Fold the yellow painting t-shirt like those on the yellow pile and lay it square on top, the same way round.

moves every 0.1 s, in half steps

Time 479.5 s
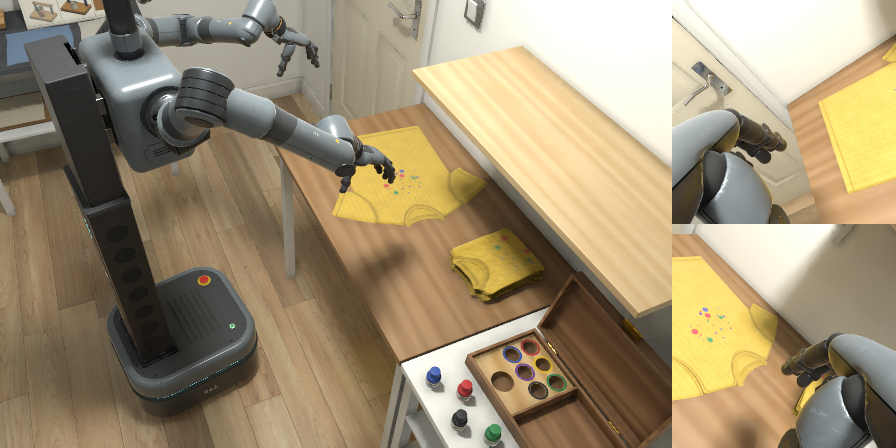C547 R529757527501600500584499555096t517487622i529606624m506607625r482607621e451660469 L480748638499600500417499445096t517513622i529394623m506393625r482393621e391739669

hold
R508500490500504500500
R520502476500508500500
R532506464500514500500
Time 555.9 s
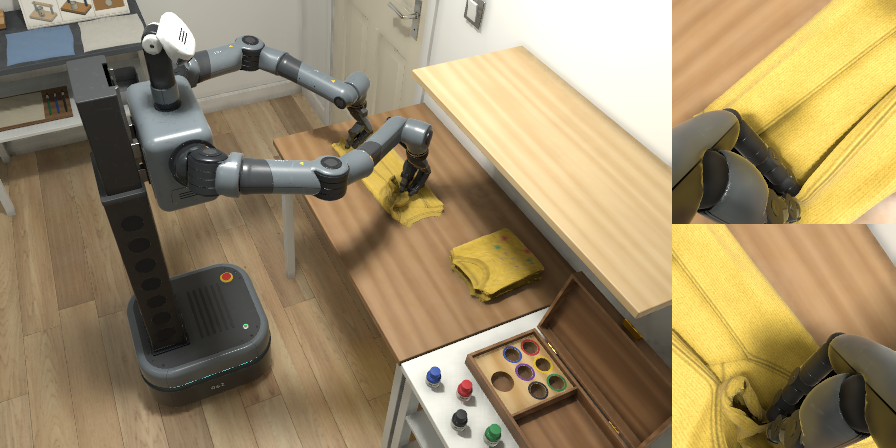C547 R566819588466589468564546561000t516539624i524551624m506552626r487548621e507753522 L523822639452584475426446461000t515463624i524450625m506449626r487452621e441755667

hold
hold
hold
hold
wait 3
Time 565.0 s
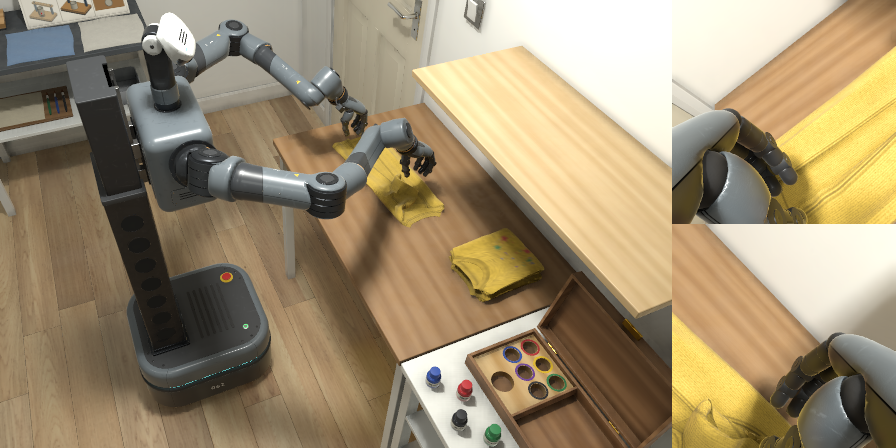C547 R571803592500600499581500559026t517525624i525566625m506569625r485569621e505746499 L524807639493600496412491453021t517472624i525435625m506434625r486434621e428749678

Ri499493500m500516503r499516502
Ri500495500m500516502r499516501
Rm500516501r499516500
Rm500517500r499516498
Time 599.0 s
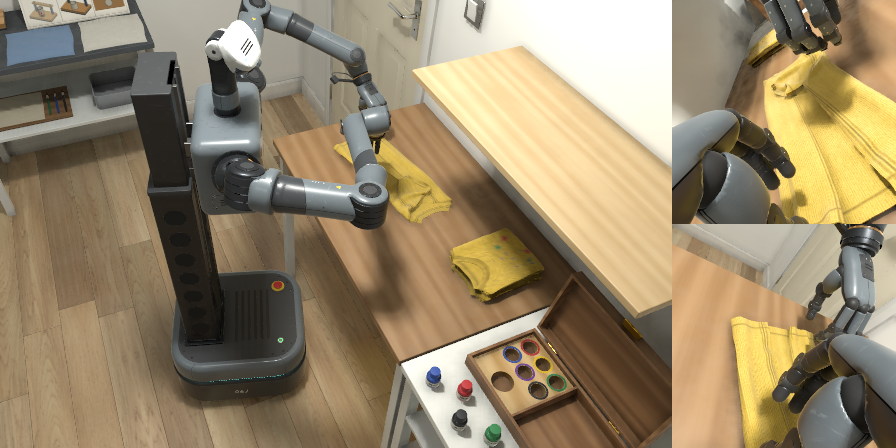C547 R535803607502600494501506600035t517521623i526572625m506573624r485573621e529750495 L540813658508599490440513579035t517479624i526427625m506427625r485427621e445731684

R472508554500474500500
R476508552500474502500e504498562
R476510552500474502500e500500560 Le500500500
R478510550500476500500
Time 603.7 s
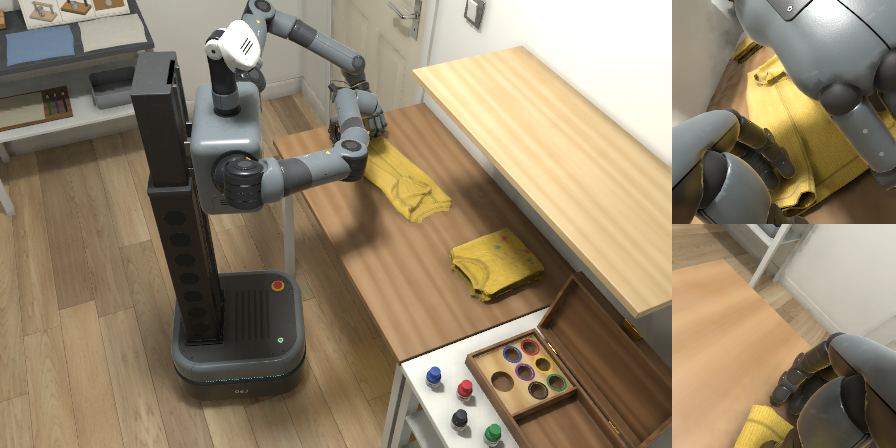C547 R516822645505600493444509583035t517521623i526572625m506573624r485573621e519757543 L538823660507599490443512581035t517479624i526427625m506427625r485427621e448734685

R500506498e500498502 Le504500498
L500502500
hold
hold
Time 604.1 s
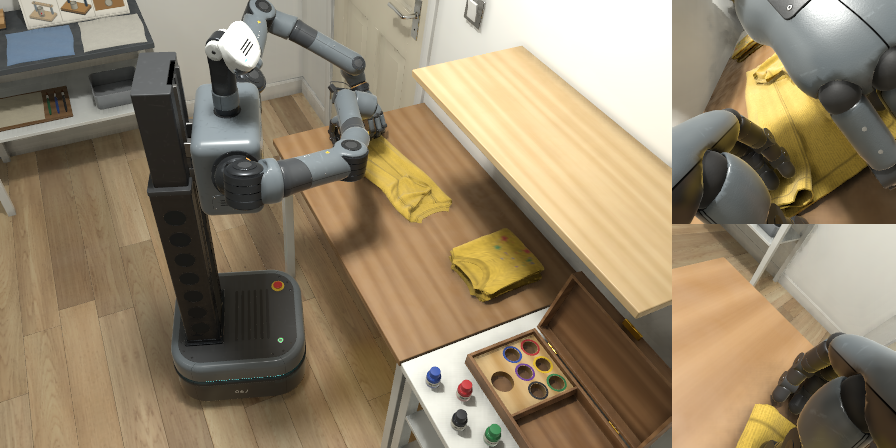C547 R516823644505600493444508583035t517521623i526572625m506573624r485573621e519757543 L538824660507599490443512581035t517479623i526427625m506428625r485427621e448734685

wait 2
R500502500
R500504500 L500502500
R500506500 L500506500
R500506500
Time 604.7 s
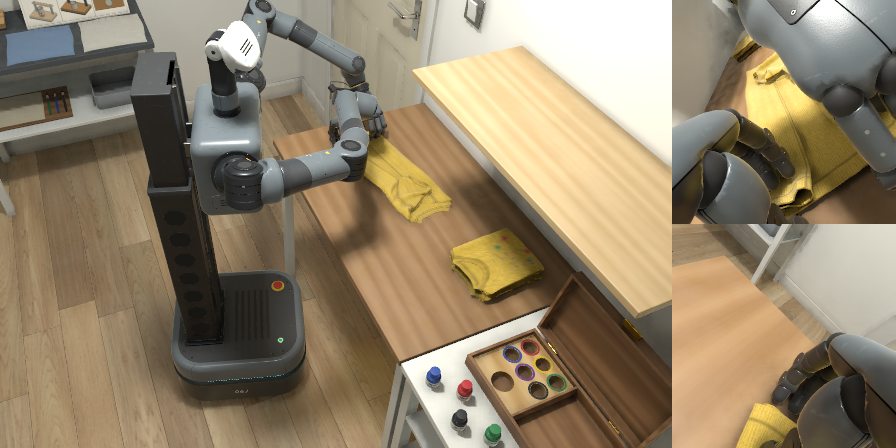C547 R516824644505600493444509583035t517521623i526572625m506573624r485573621e519757543 L538824660507599490443512581035t517479623i526427625m506428625r485427621e449734685

R500506500 L500508500
R500506500
R502508500 L500506498t499501500
Ri500501500
R502506498
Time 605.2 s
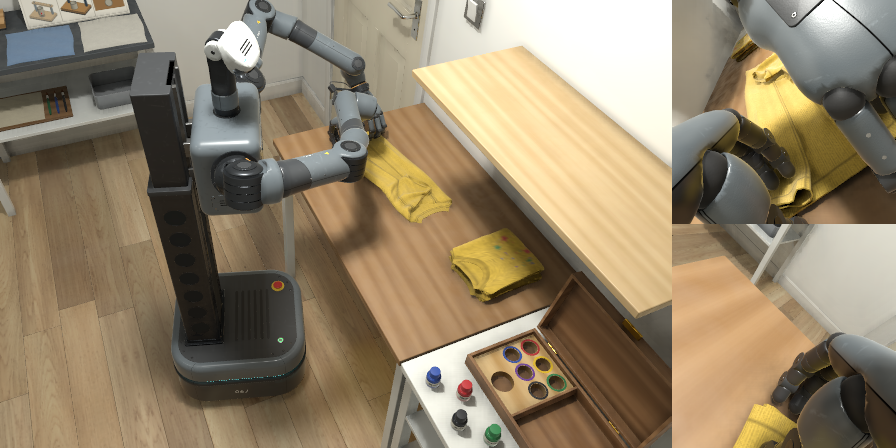C547 R516824645504600493444508583034t517521623i526572624m506573624r485573621e519757543 L538824660507599491443512581035t517479623i526427625m506428625r485427621e449734685

L500508500
Ri500501500 Lt500501501
Ri500501500
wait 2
Ri500501501 L500508500500502500500t500502500
L500508500502502502500
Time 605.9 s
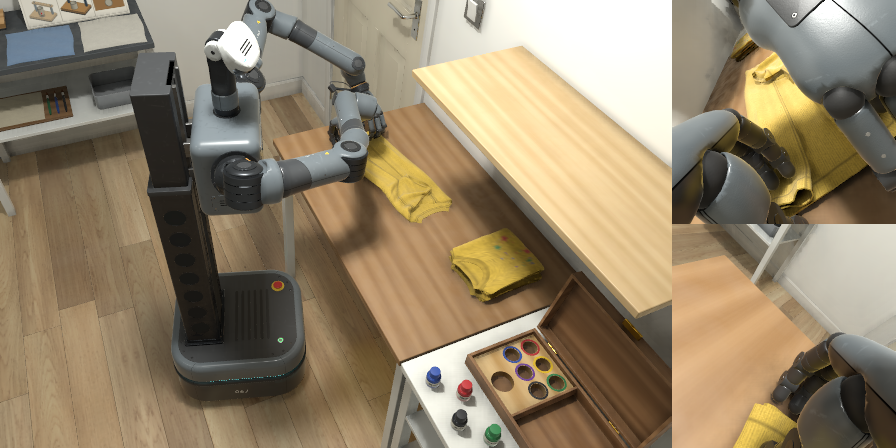C547 R516824644504600493444508583035t517521623i526572624m506573624r485573621e519757543 L538824660507599491443512581035t517478624i526427625m506428625r485427621e449734685

R502506500500500500500 L502508498504500504500
R502508500502500500500 L502508498506500504500
R502508498502500502500 L502506498506500504500
Rt501500500i500502500
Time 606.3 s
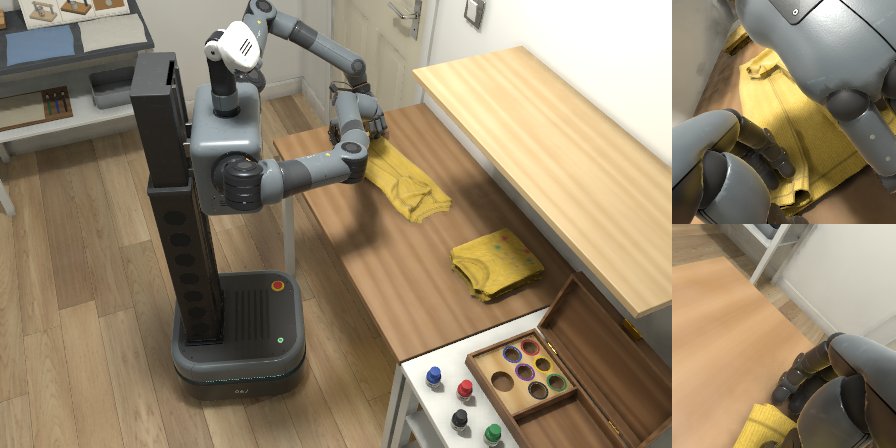C547 R516824644504600495444507583035t517521623i526572625m506573624r485573621e519758542 L538824660504600495443507582035t517479624i526427625m506428624r485427621e449734685

R500506500500500500500i500502500 L500506500t499502500
R500506500 L500508500
L500508500500500502500
Lm500498501
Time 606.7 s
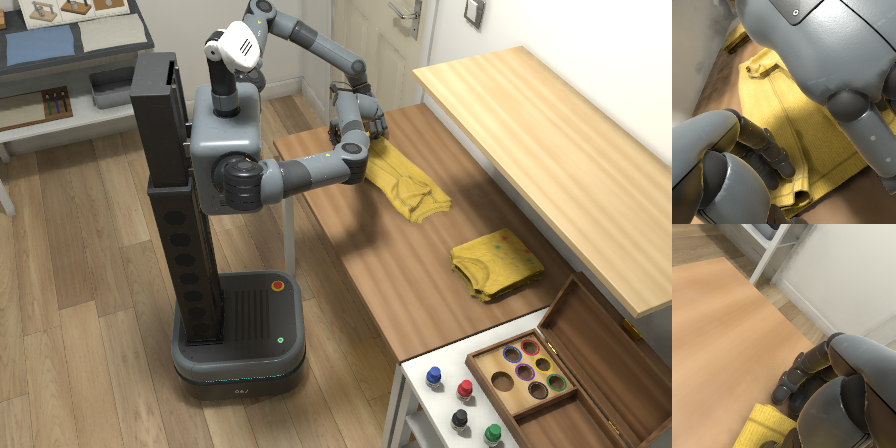C547 R516824644503600495444506583035t517521623i526572625m506573624r485573621e519758542 L539824660504600496443506582036t517480624i526428624m506428624r485427621e449734685

Rt501499501
Lt500500501
Li500499501
Ri500502500
Rt500504500i500498500m500498500r500496500 Lt500497500i500502501m500502501r500503500
R502506498498500498500t500506499i500496500m500496500r501494500 L500508498498500498500t500493499i499506499m500504500r500505500
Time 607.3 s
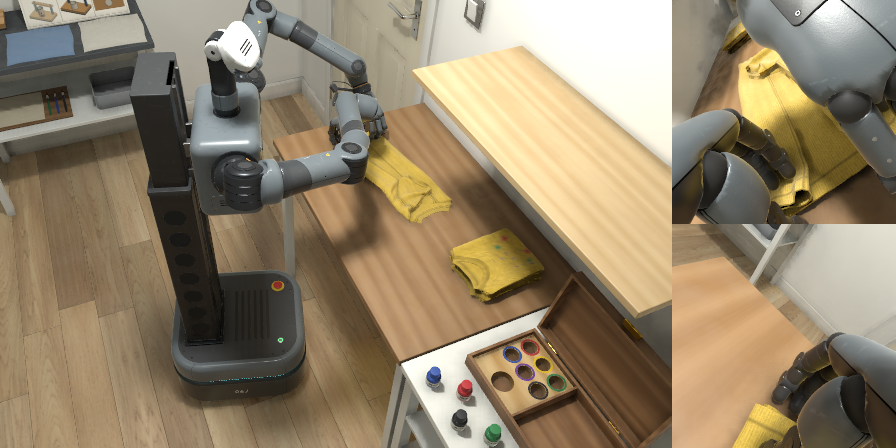C547 R516824644504600495444506583035t517521624i526573625m506572624r485572621e519758542 L538824660503600496443505582035t517479624i526428625m506428625r485428621e449734685

R502506496494500496500t500507499m500496500 L502508496496500498500i499507499m500505500r500505500
R504508496494500496500i500495500m500496500r501494500 L504508496494500498500t500493499i499507499m500505500r500505500
R504508496494500496500t500504500i500495500m500496500r501494500 L504508494494500496500m500505500r500505500
R506508494492500496500t500503500m500496500r501494500 L504508494494500496500t500496500i500504500m500505500r500505500
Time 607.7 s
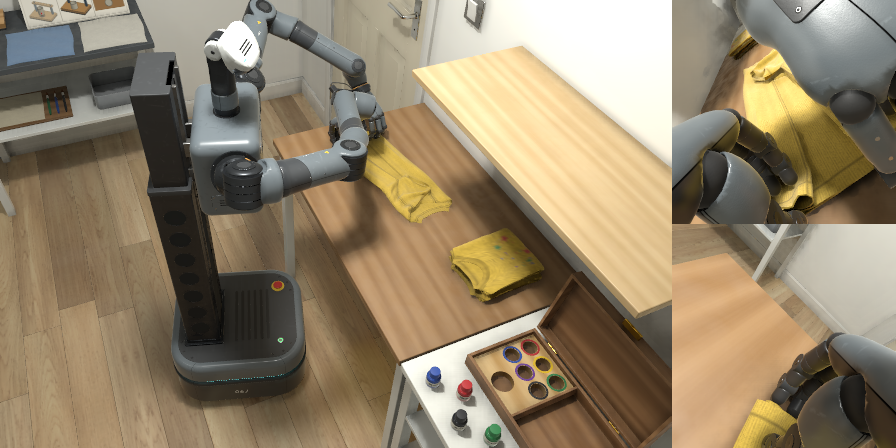C547 R516824644506599491445511583023t517528623i526569625m506567624r486563621e519757543 L539824659507599492443510581022t516473623i525436624m506435624r486435621e449734685

R508508494492500496500t500503500i499494500m500496500r501494500 L504508492494500498500i500504500m500505500r500505500
R508508494494500496500t500504500i499495500m500496500r501494500 L506508492494500498500t500496500i500504500m500505500r500505500
R506506494494500496500i499494500m500496500r501494499 L506508492494502498500t501495500i500504500m500505500r500505500
R506508494494500496500t500504500i499494500m500495500r501494499 L504508494494502498500t501494500i500504500m500505500r500505500
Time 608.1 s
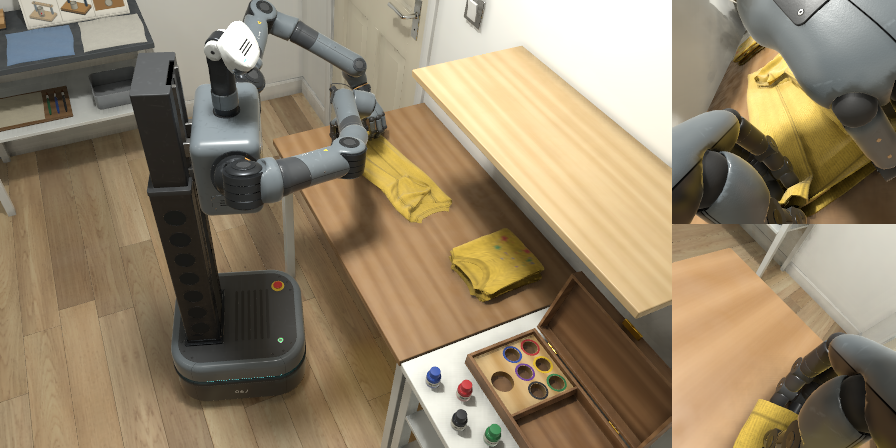C547 R517824643508599488445515582016t517531624i525564625m506563624r487557621e519756544 L540824658508599489443514581015t516472624i525440624m506440625r486440621e450735685

R506506496494500496500t500504500i499494500m500495500r501494500 L502508494494500498500t501494500i500504500m500505500r500506500
Rt500505500i499494500m500495500 L502506494496500498500t500494500i500504500m500505500r500506500
Rt500505500i499494500m500495500r500495500 Lt500494500i500505500m500505500r501506500
R504506498t500505500i499494500m500495500r500495500 L502506496498500498500t500494500i500505500m500505500r501506500
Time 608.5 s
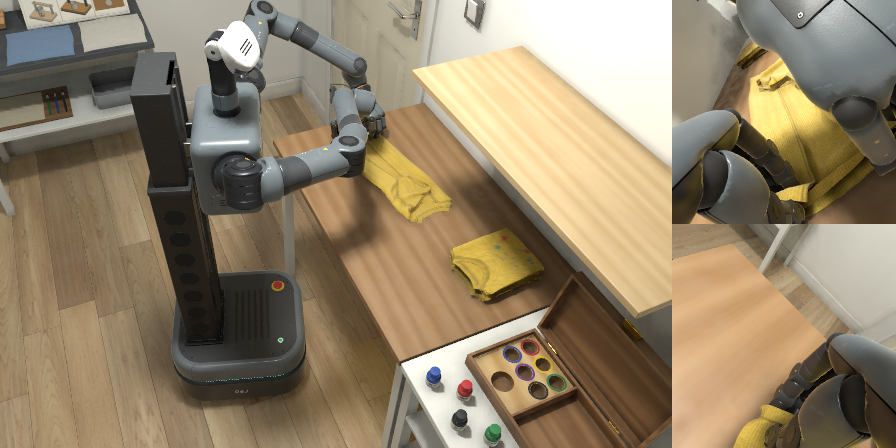C547 R518824642510598485445518582004t517535624i524556625m506556625r487550621e518755545 L541824657510599487444516581004t517466624i524445625m506446625r487448621e450735685

R502506498t500506500i499494500m500495500 Lt500493500i499505500m500506500r500505500
Rt500506500i499493499m500495500 L500506500t500492499i499506499m500506499
R502508498t500507499i499493498m500494499 L500508500t500490499i499507499m500506499
Rt500503499m500494499 L500508500t501486496i499507498m500505498
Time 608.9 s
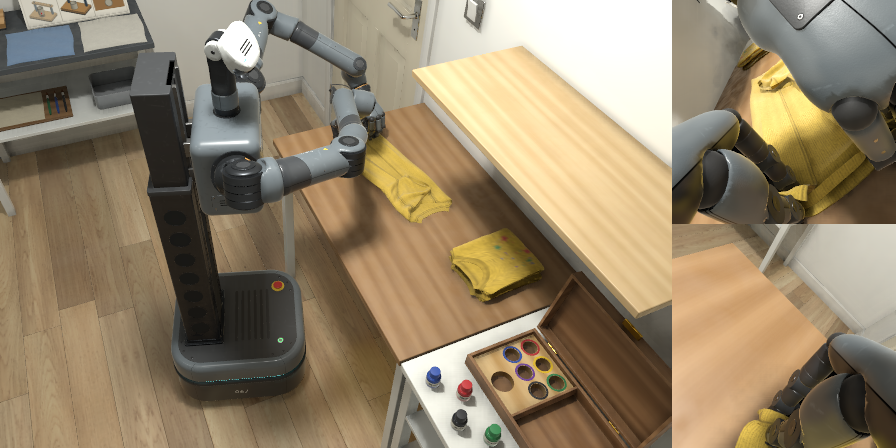C547 R518824642510598485445518582000t516537625i524552625m506552625r487547621e518755545 L541824657511598486444517581000t517465626i524447626m506448626r487452621e450735685

Rt502518494i499489496m500495497 Lt503472489i499516494m500509496
Rt504532486i498482492m500492495 Lt506458479i498523489m500514493
Rt507543478i498475488m500489493 Lt506455476i498525487m500515492
R502506500t507541478
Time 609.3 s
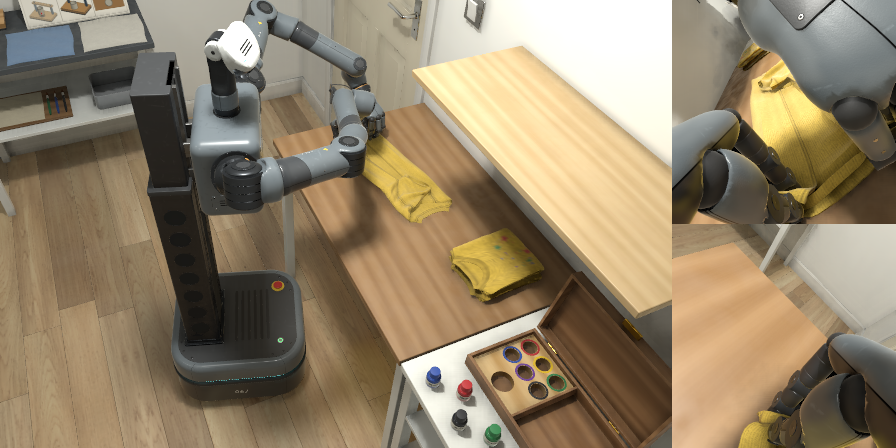C547 R518824642510598485445518582000t515539624i524551625m506552625r487547621e518755545 L541824657511598486444517581000t516464625i524448625m506449626r487452621e450735685

hold
Rt507540478i498476488
L500506500
R502498498498498500500 L500500500498500500500
R504488496e502478500 L502490498496500500500
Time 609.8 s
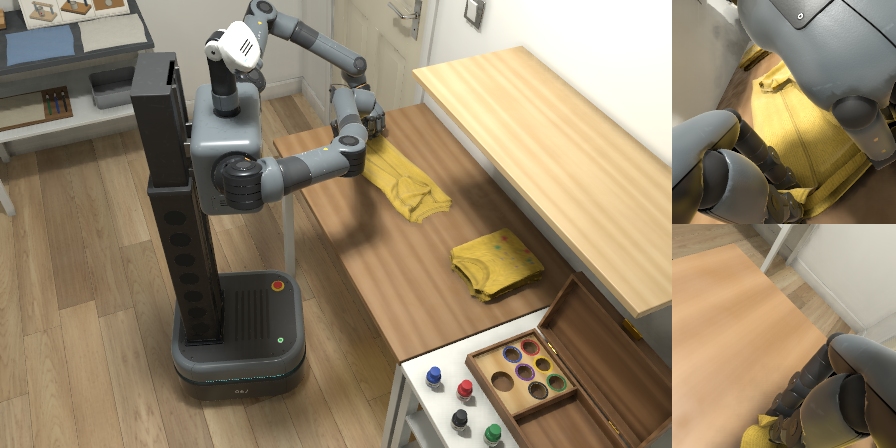C547 R518823642510598485445519581000t515540624i524550625m506552625r487547621e518755545 L541823657511598485443518580000t516463625i524448625m506449626r487452621e449735685

R506478496e504466500 L504480496496500498500
R504470494498500498500e504470498 L504472494494500498500
R502466492e506478492 L502468492494500498500
R504466494e506480492 L504468494494500496500
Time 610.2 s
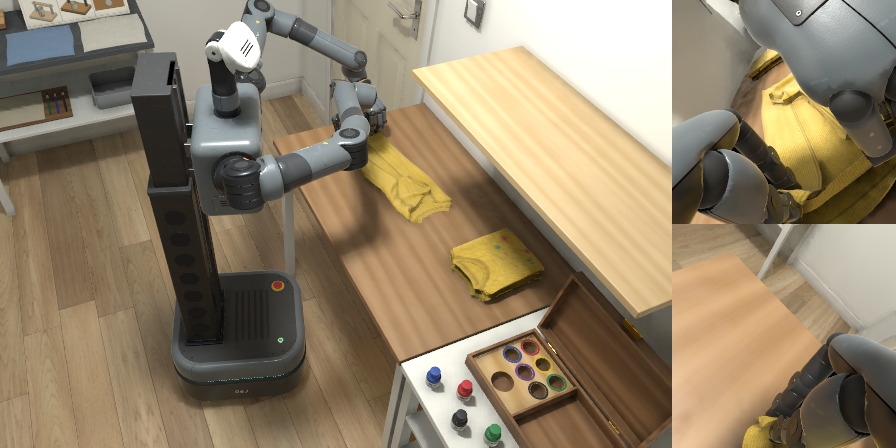C547 R519817641511598484445520581000t515540624i524550625m506552625r487547621e519748544 L541817655513597481444522580000t516463625i524448625m506449626r487452621e448734685

R504468496498500500500 L504470494494500496500t507457477
R504470494 L504470496494500498500
R502474494 L504474496496500498500i498525488
R502478496 L504480496496500498500
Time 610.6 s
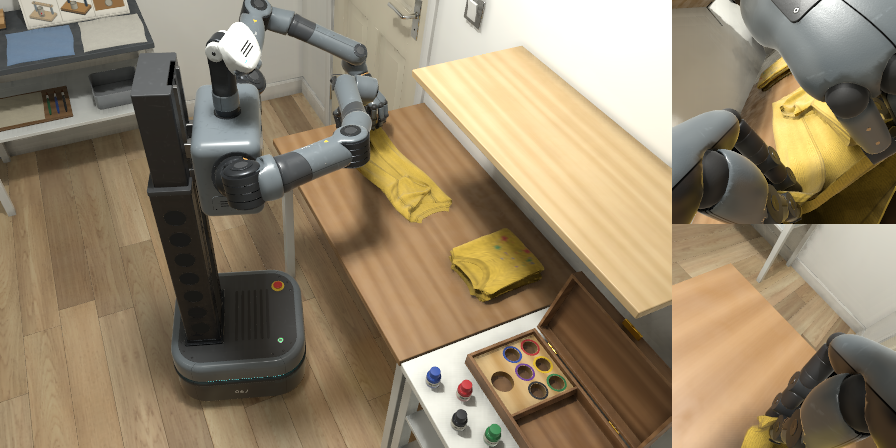C547 R519810640511598483445521581000t515540624i524550625m506552625r487547621e520745543 L542811654515596478444527579000t515463625i524449625m506449626r487452621e446732685

R502488498498500500500 L502490496
hold
L500500500
hold
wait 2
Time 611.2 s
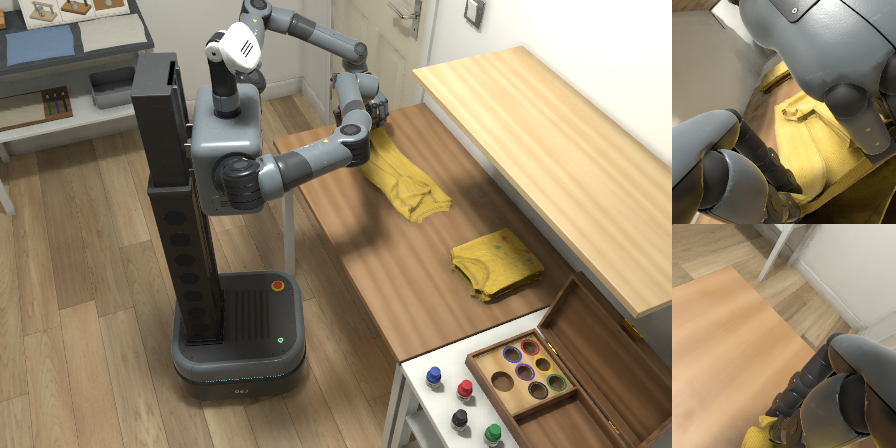C547 R520810639511598482445521581000t515540624i524550625m506552625r487547621e520744543 L543810654515596477444527579000t515463625i524449625m506449626r487452621e446732685

hold
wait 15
R502494496502500500500 L502494496
R506490490 L504490492502500500500
R508486488502500500500 L506488490
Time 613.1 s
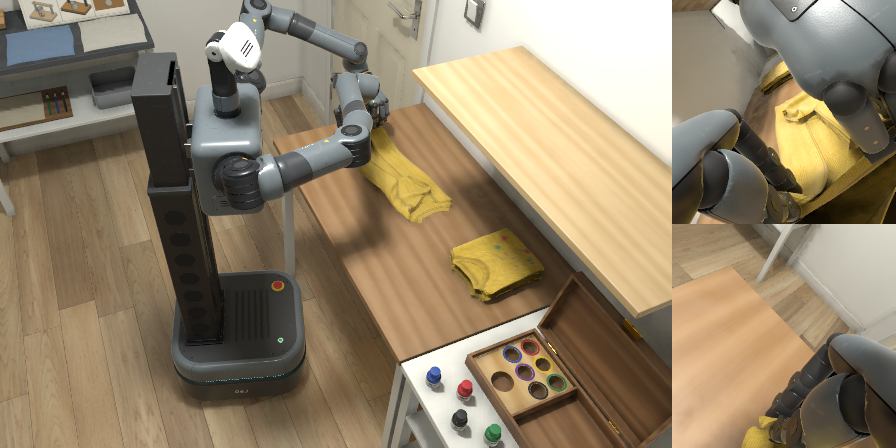C547 R520808639512598483445521581000t515540624i524550625m506552625r487547621e521744541 L543809653515596478444527579000t515463625i524449625m506449626r487452621e446732684

R506486488504500502500 L508486488502502500500
R508486488 L508484486
R506486488502500502500 L508486486502500502500
R508484486502502502500 L508484486
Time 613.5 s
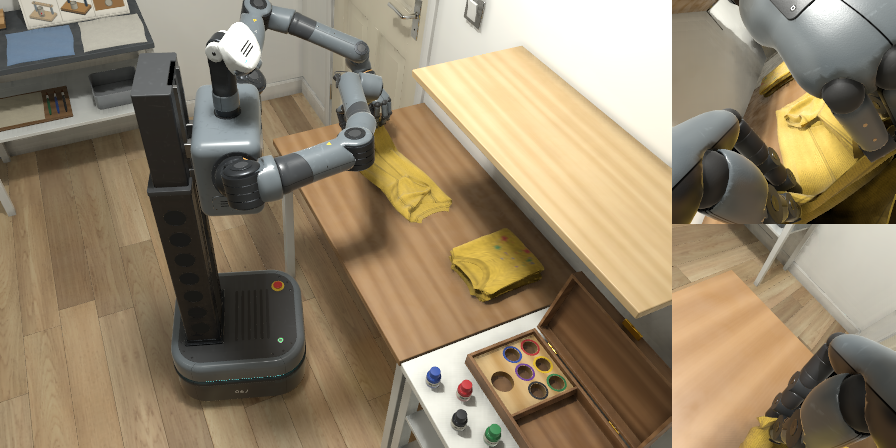C547 R522805636510598485445518581000t515540624i524550625m506552625r487547621e523743537 L545806651514597479445525579000t515463625i524449625m506449626r487452621e447732684

R508484484504502502500 L508482486502500500500
R510484484 L508484484502502500500
R510484484502500502500 L510484482
R512482482504500504500e508488474 L512482482502500502500
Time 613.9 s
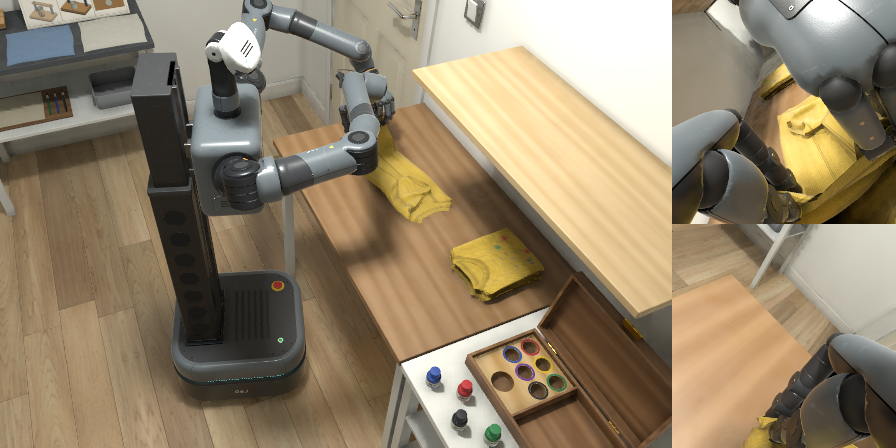C547 R524802633509599487445516582000t515540624i524550625m506552625r487547621e525742533 L547803647513597480445524580000t515463625i524449625m506449626r487452621e447731684

R512482480e508488474 L512482482504500500500
R514482478504502502500 L512482478504502500500
R514482478504502502500 L514482476
R516482476504500504500 L516482474504500502500
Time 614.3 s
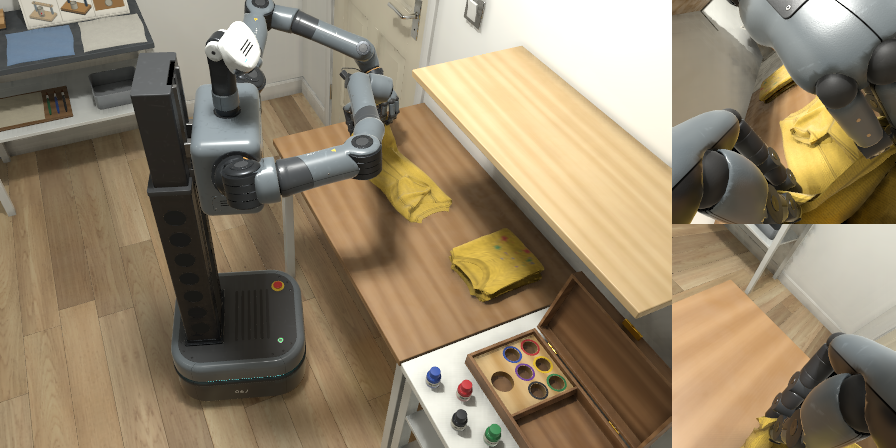C547 R526798629507599490446512583000t514540624i524550625m506552625r487547621e527740526 L549799644513598482445522581000t515463625i524449625m506449626r487452621e450731684

R518484472506500506500 L518482474506500504500
R520484470508502506500 L518484470508500506500t508457477
R520484470510502506500 L520484468510502506500
R522486468510500508500 L522484466510502506500
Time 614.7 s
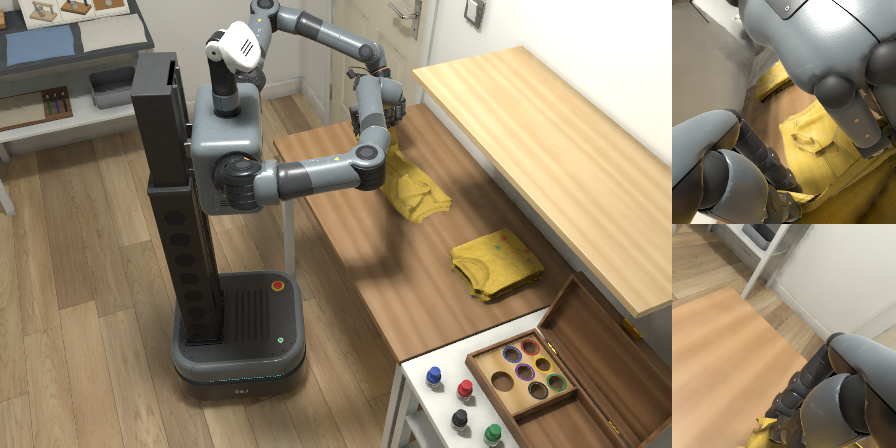C547 R530795623504600496446506584000t514540624i524550625m506552625r487547621e529742518 L553796638509599487445516582000t515463625i524449625m506449626r487452621e455732684

R522486466510500508500 L522484466510500506500e536498494
R524488464512502508500 L524486464510500506500
R524488462512502508500 L524488460510502506500
R524492460510500508500 L524492460510502506500
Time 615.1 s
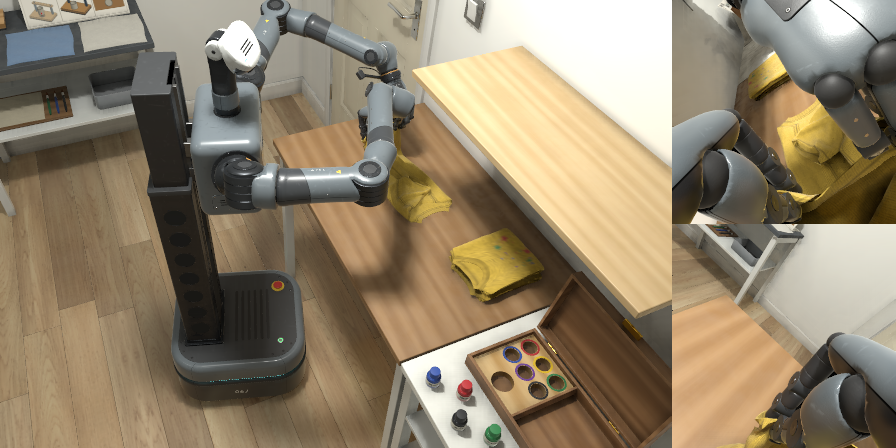C547 R536791615497600506446493584000t514540624i524550625m506552625r487547621e530745507 L559793629503600496445505583000t515463625i524450625m506449626r487452621e463733682

R526492462510500506500e500512458 L526492460510500506500
R526494462512500508500e498514458 L526494460510500506500
R526498460512502508500e496520456 L526496458512500506500
R528502458510502508500e494522458 L526500458512502506500
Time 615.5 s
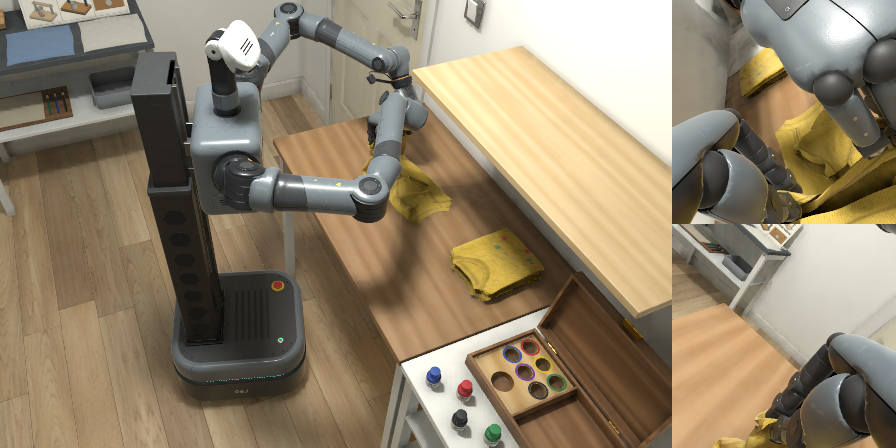C547 R541790606492599515447483583000t514540624i524550625m506552625r487547621e530749498 L564791621498600504445496584000t515463625i524450625m506449626r487452621e474734679

R528502458510502508500e494522464 L528500458512502506500
R526506460512502508500e492522462 L526504460512500506500
R526508460512500508500e492524468 L526508460512500506500
R526508460510500506500e490522468 L526508460512500506500
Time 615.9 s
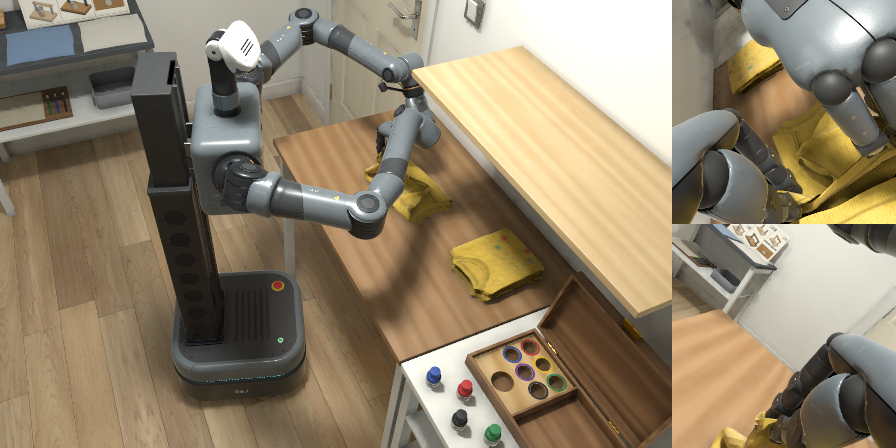C547 R547791598487597522449474582000t514540624i524550625m506552625r487547621e528754490 L569792613493599512446486583000t515462625i524450625m506449626r487452621e486734672

R526514460510502506500e490520470 L526512460512502508500
R526516462512502508500 L524514460510502506500
R526518462512502508500 L524516460510500506500
R524518464510502508500 L524518464512500506500
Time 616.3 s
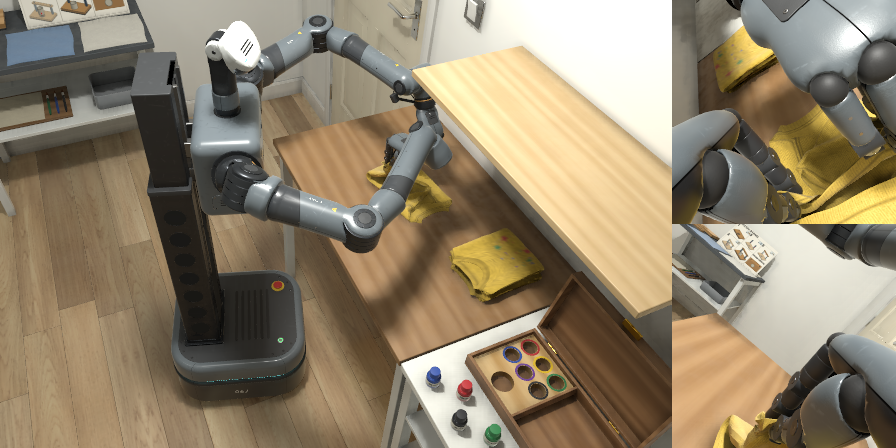C547 R552794590482593531452464580000t514540624i524549625m506552625r487547621e526759484 L575795605488597520448477582000t515462625i524450625m506449626r487452621e497736663

R522520466510502506500 L524520464512502506500
R522522466510502506500 L522522466510502506500e538502452
R520526466508500506500 L520524466510500504500
R520526470508500506500 L520522468510500504500
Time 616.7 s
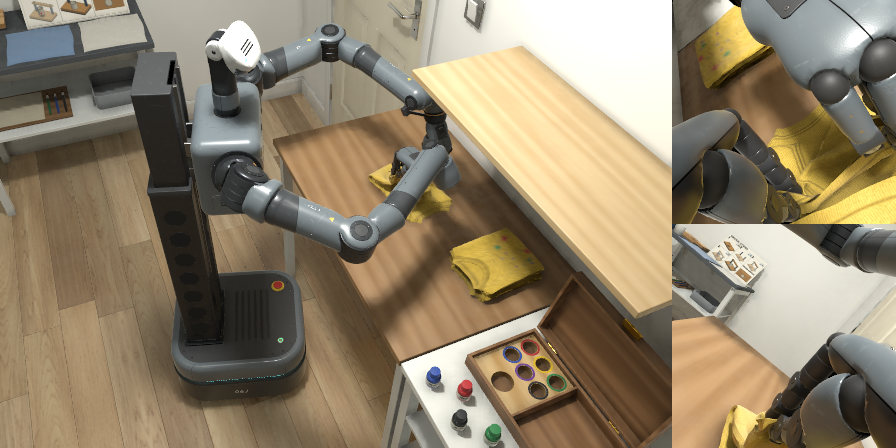C547 R557799582478590538455456578000t514540624i524549625m506552625r487547621e524765481 L580800597482594528450467580000t515462625i524450625m506449626r487452621e505737653

R520526472508500504500 L520526470508500504500
R520526472508502504500 L520526472508502504500
R518528472506502504500 L518526474508502504500
R516528474506500504500 L518526474508500502500
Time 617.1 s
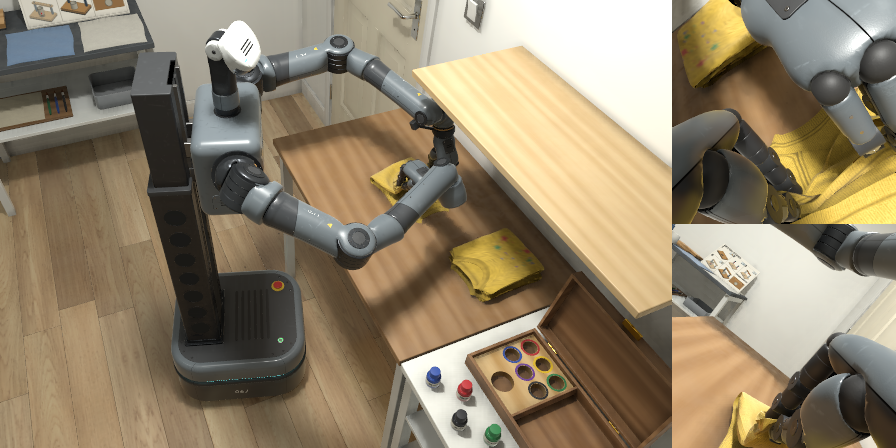C547 R562804576476586544457450575000t514540624i524549625m506552625r487547621e522769480 L584805591479592534452460578000t515462625i524450625m506449626r487452621e512740642

R516526476508500504500e498512504 L516526474508500502500
R514526478506500504500 L516526476506500504500
R514528478506500504500 L516526478506500504500
R514526480506500504500 L514526478508502502500
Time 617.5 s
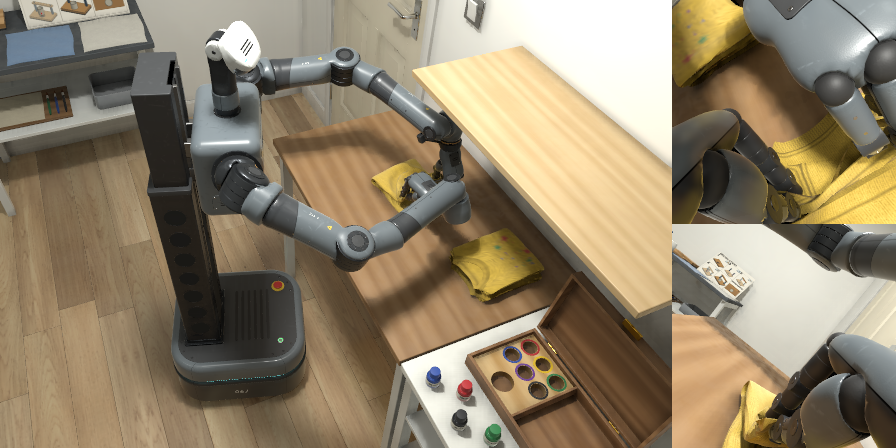C547 R565810571473583548458445572000t514540624i524549625m506552625r487547621e521772481 L588811585476589539453454576000t515462625i524450625m506449626r487452621e515744631

R512524480506502504500 L512524480506502502500
R512524482504502502500 L512522482506500502500
R512522482504500502500 L512520482506500502500
R512520484504500502500 L512520482506502502500
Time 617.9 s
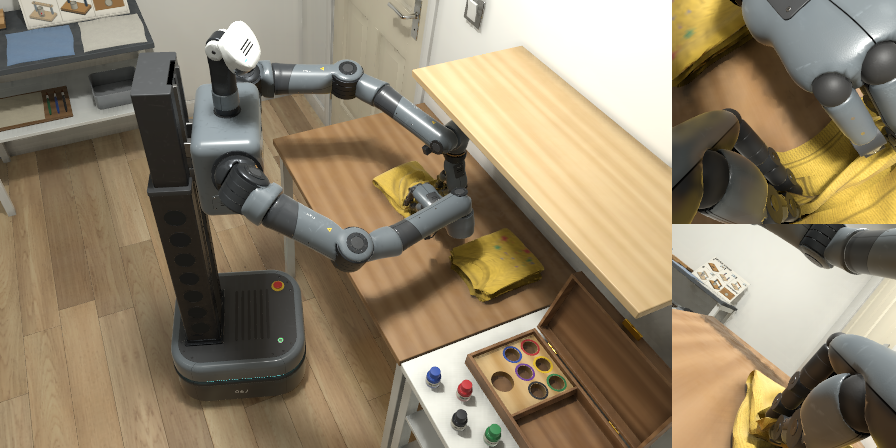C547 R568816566471580552460440570000t514540624i524549625m506552625r487547621e521775483 L591817581474586544455449574000t515462625i524450625m506449626r487452621e517748620

R510518486504500502500 L510518486504500502500
R504512492 L506510492502500500500
R500504498
R498500500500500500500
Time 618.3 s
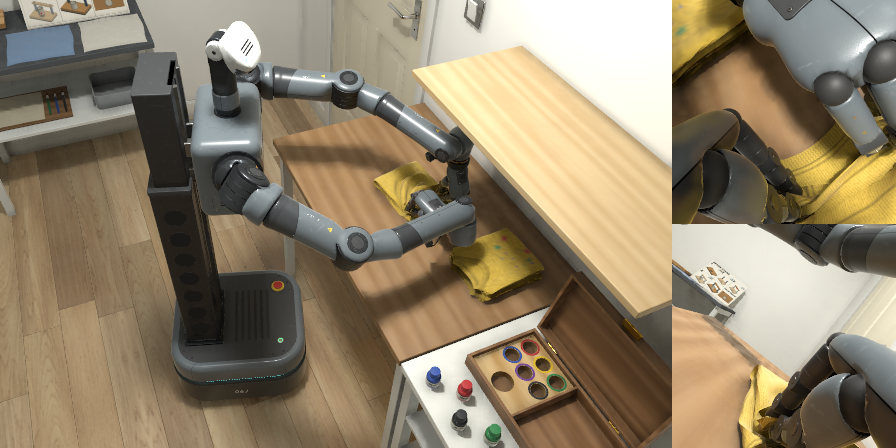C547 R570819564470579554461439569000t514540624i524549625m506552625r487547621e521777485 L592820579473585545456447573000t515462625i524450625m506449626r487452621e518750614

R500498500
hold
hold
hold
Rt508537480i498479489m500489494r500501500 L500498498t508459479i498522489m500513492
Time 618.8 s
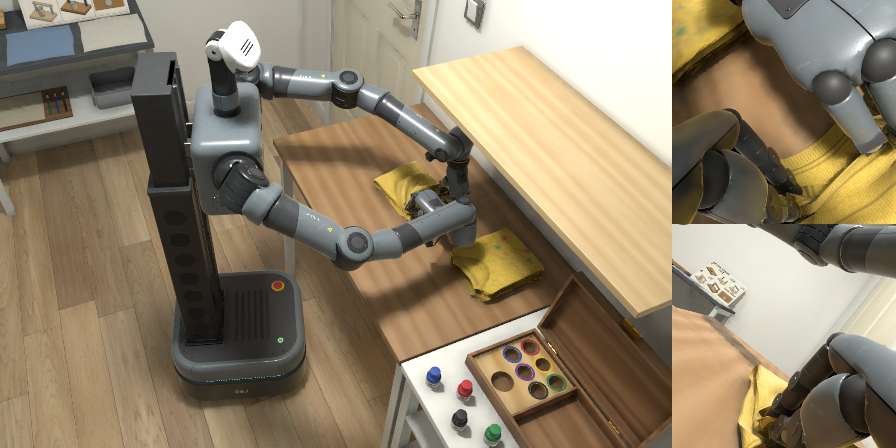C547 R570819564470579554461439569000t514540624i524549625m506552625r487547621e521777485 L592820579473585545456448573000t515462625i524450625m506449626r487452621e518750614

R500498498t505522490i499493497m500497497r499507500 Lt505475489i499510495m500504496r499493500
Rt503499498i501508500m500509500r499513501 L500498498t503498497i501491500m500491498r498483502
R500496498t503487500i501516500m500513500r499514500 L500498498t502510499i501485500m500489498r498483500
Rt503485500i502517499m500514500 L500496498t502513499i502483500m500486499
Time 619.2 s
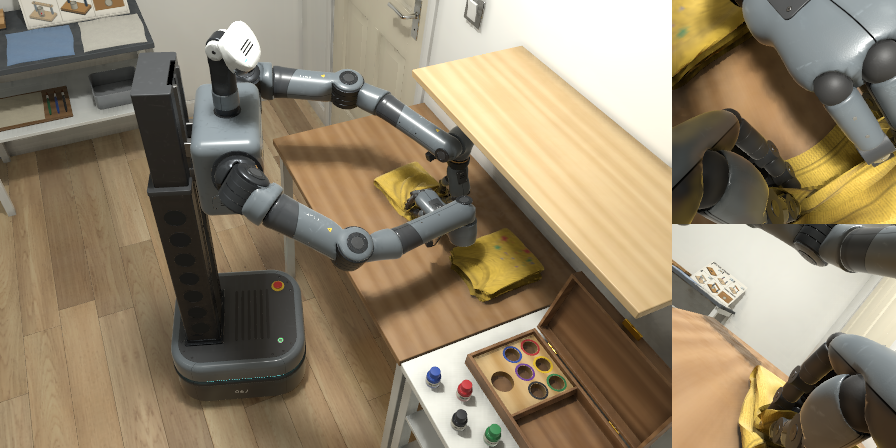C547 R570819564470579554461439569000t515540623i524554625m506557624r487556622e521776484 L592819579473585545456448573000t516461623i524445625m506444624r486442622e518750614

R502498498t502485501i501514499m500509500r499508499 Lt501514500i501488499r499495499
R502498498t500494500i500505500m500503500 L502498500t500506501i500496500m500495501
Rt500499500i500500501 L502498498t500501501i500501500
R500496500 Lt500497500i500499500m500499500r500501500
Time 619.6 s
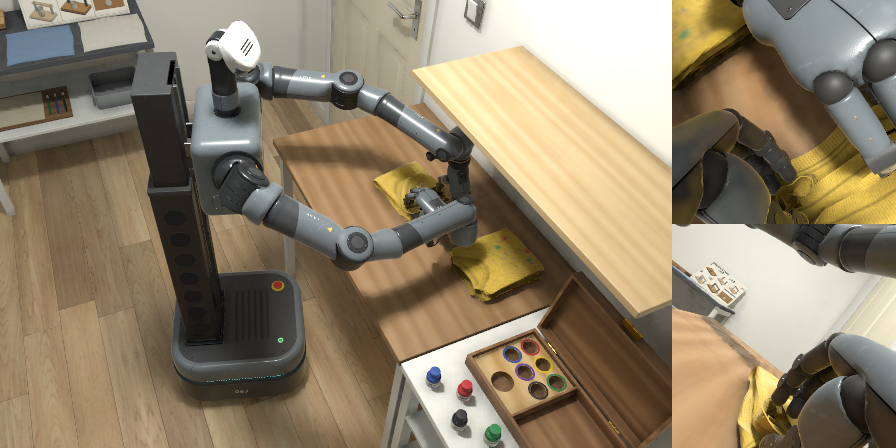C547 R570818564470579554461438569025t517526623i525568625m506567624r486566621e521776484 L592819578473585545456448573026t517475624i525432625m506433625r486434621e518750613

R502496498t500506500i500500499r500498500 L500496498t500491498i500503499m500502499r500505500
R504492494t500511498i500498499m500498499r500497500 L502492496t500489498i500505499m500503499
R504488492t501512497i500497498m500497499 L506488492i500505499
R506486490t500497501i500499501m500500501r500502500 L506486488
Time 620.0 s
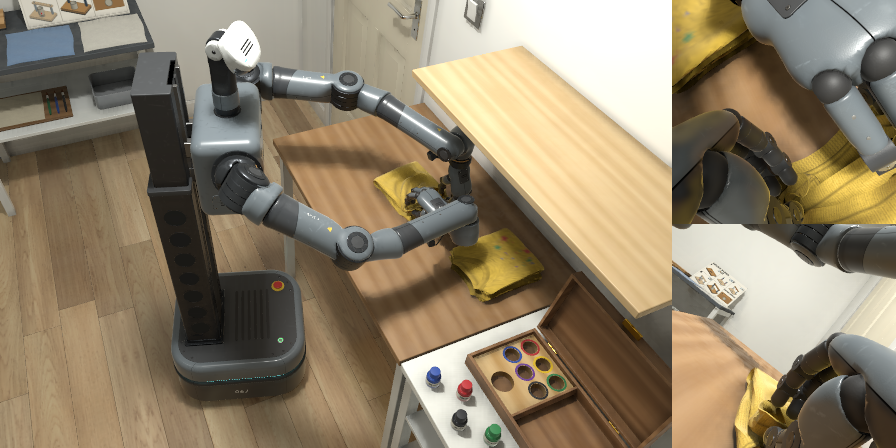C547 R571816563470579554461439568014t517535622i525566624m506566624r486564621e521776484 L593817577473585545456447573012t517464622i525436624m506435624r486438621e518750610

R506486488m500501501 L506484488t500499500
R506486488t499491502 L508484490t500510502i500497501m500498501r500495500
R506486490 L506484492
R504488494496504500500e500484486 L504488494498500498500
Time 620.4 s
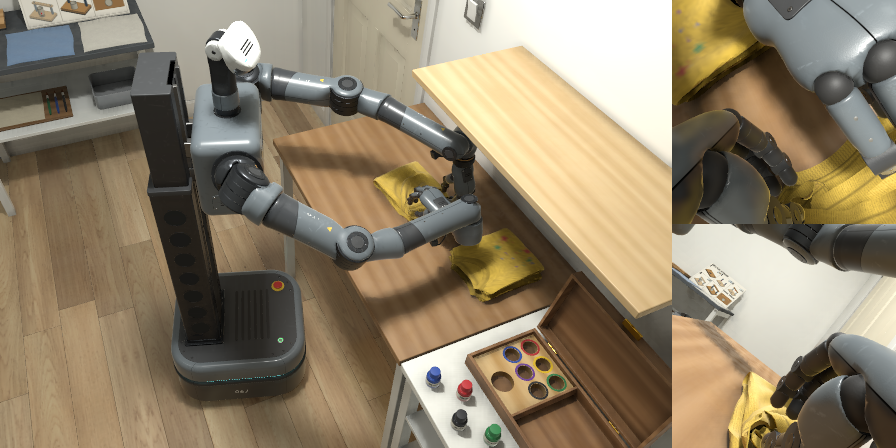C547 R572813560470579554461438569022t517527624i525566625m506566625r486567621e522774483 L594814575473585545456448573019t517470623i525435624m506434624r486435621e517749604

R500490496494510498500 L500490498492500496500
R496486496492514498500 L498488502488498492500
R494484494490516498500 L496484506486498492500
R490482488488516496500 L492482508484498492500
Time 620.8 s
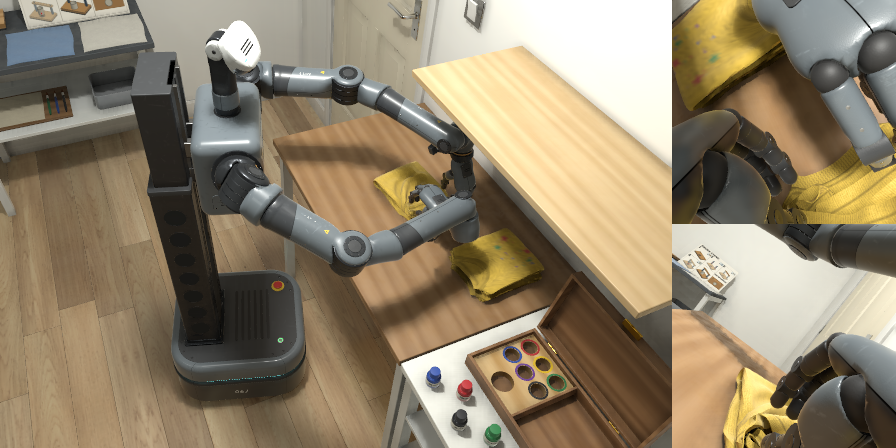C547 R572811559476582552466443575023t517527624i525566625m506566625r486567621e519771475 L595812575477589540453454575023t517473624i525434624m506434625r486433621e518747616

R488480484486518496500 L490482510482498490500
R484478478486520496500 L488480514480498488500
R480478474486522496500 L486480518480498490500e482478574
R478478472486520496500 L484482522480498490500e478478572
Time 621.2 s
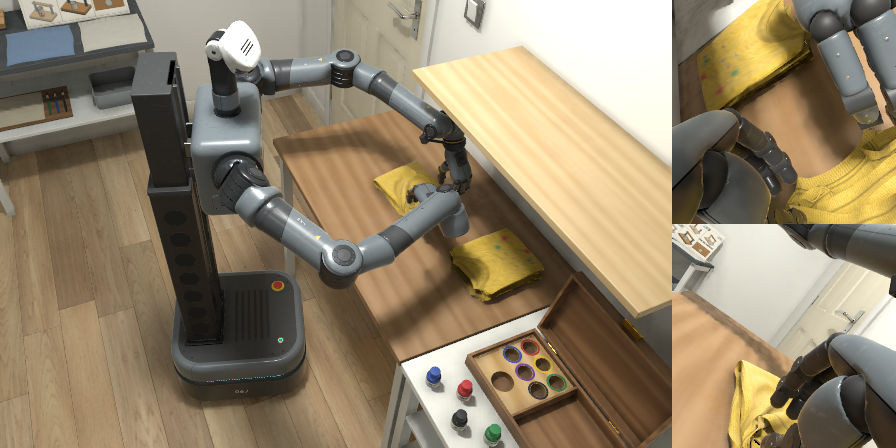C547 R569806554487588545478453586023t517527624i525566625m506566625r486567621e513765462 L593807577485596525448471580023t517473624i525434624m506434625r486433621e515743633

R476480468486518496500 L484482522482498490500
R474482468488518498500 L482482524482498490500
R474484468488516498500 L482484524484498492500
R478486470490514498500 L484488522486498494500
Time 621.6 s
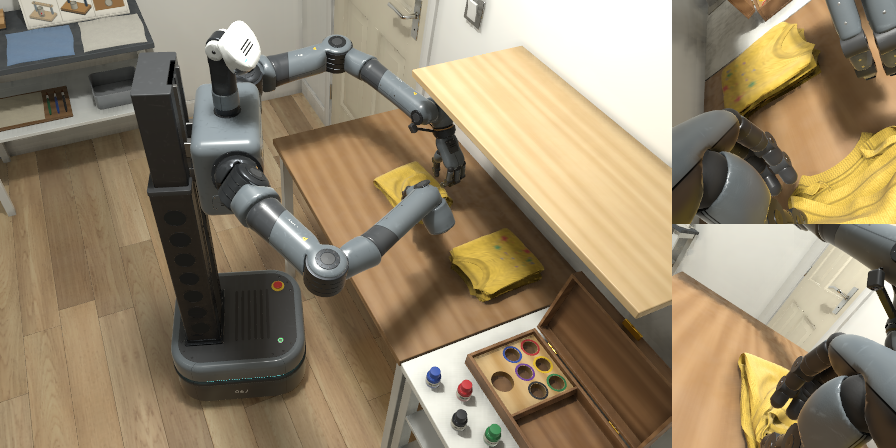C547 R564802547495593537489463592023t517527624i525566625m506566625r486567621e505757451 L589803582493599512445486582023t517473624i525434624m506434625r486433621e509742648

R482490476494510498500 L488492516490498496500
R490494486496506500500 L494496510
R496498496498502500500 L498500504498500500500
R500500500
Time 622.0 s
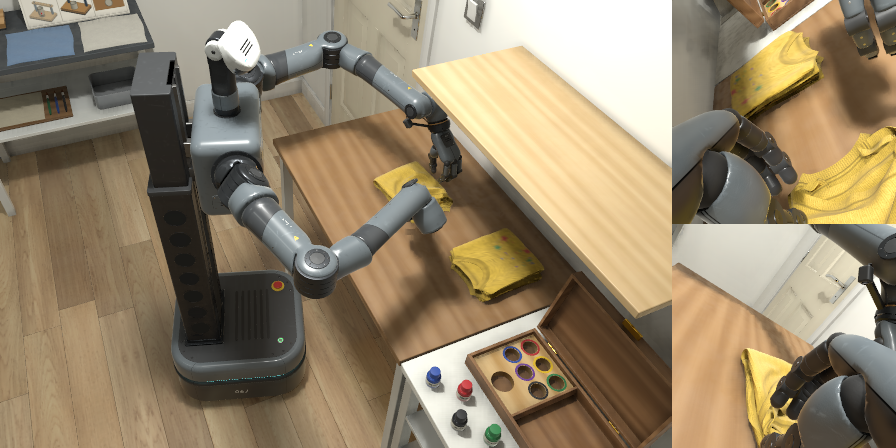C547 R562801544498594534494466594023t517527624i525566625m506566625r486567621e501753447 L588802584495600508444491583023t517473624i525434624m506434625r486433621e506742653

hold
L498498500
R504498506500504500500 L492500508498500498500
R508498510498508502500 L486500516496500496500
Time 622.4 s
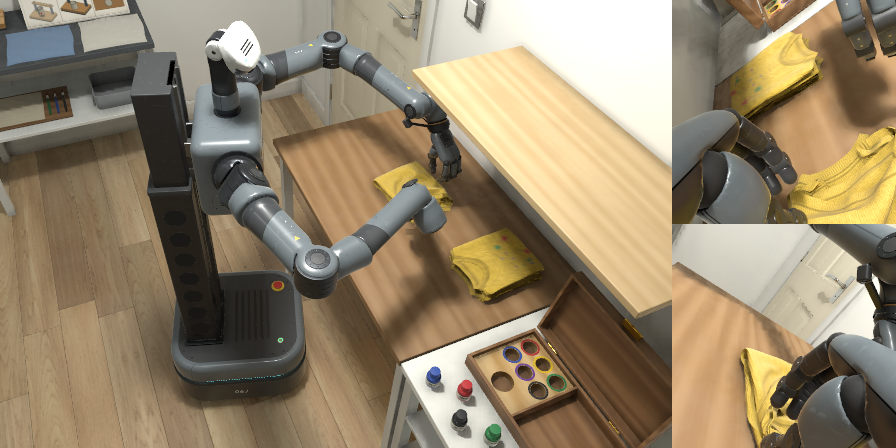C547 R562801544498594534495466594023t517527624i525566625m506566625r486567621e501753447 L587802584495600507444492583023t517473624i525434624m506434625r486433621e505742654

R508496514496512502500e506486504 L478502522494500496500
R508496518494514502500e506480502 L474502526492500496500
R510496518494516502500 L472502530490500494500
R512496522494518502500 L472502530490500494500
